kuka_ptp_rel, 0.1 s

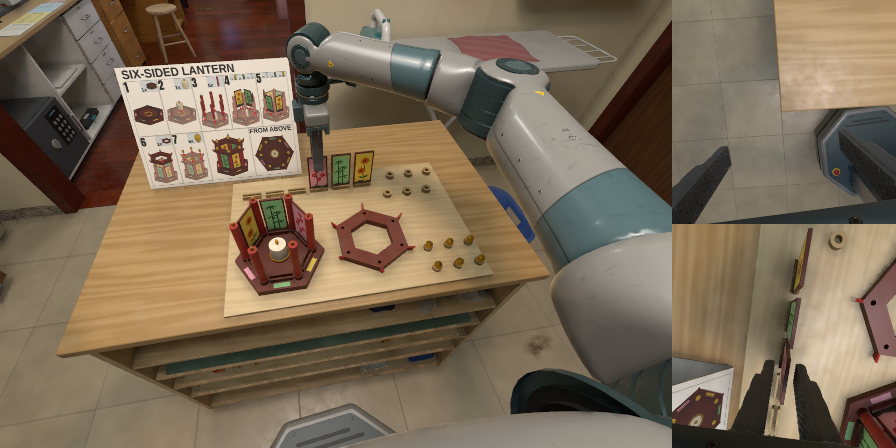R joints 87 22 -85 75 -94 93 -33, 713 -119 106, 0 0 -100, -100 7 0, 24. L joints -9 113 14 127 110 -80 40, 410 443 228, 0 0 -100, 0 -100 0, 128. Torso joints 658. Base. Head -14 50. Camera 130 -17 578, 62 -16 -77, -25 -97 0

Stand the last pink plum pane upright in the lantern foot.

; hold
